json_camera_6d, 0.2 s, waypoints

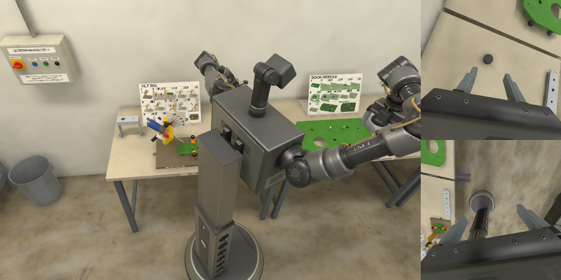R 631 -31 1023, -3 70 71, 52 62 -59, 110. L 249 -259 1914, 54 59 60, 18 61 -77, 58. Base. Camera 1341, 3 -70 -71
{"right": {"position": [0.631, -0.031, 1.023], "rotation": [0.851, -0.358, 0.384, 0.524, 0.618, -0.586], "gripper": 0.110}, "left": {"position": [0.249, -0.259, 1.914], "rotation": [0.822, -0.522, -0.228, 0.175, 0.613, -0.770], "gripper": 0.058}, "base": [0.000, 0.000, 0.000]}

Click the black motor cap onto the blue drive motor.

{"right": {"position": [0.631, -0.030, 1.022], "rotation": [0.851, -0.357, 0.384, 0.524, 0.618, -0.586], "gripper": 0.110}, "left": {"position": [0.314, -0.214, 1.974], "rotation": [0.827, -0.488, -0.278, 0.148, 0.667, -0.731], "gripper": 0.057}, "base": [0.000, 0.000, 0.000]}
